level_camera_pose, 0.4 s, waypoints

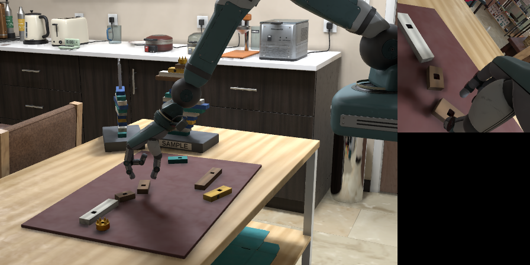R -148 471 1273, 0 100 -3, -100 0 1, 23, tips 16 20 124, 15 74 126, 6 43 74. Base. Camera 526, 0 27 96, 100 1 0
R463618568500600497400500501023t500500500i500500500m500500500 B500500500

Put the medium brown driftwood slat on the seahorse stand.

R463625568500600496400500502023
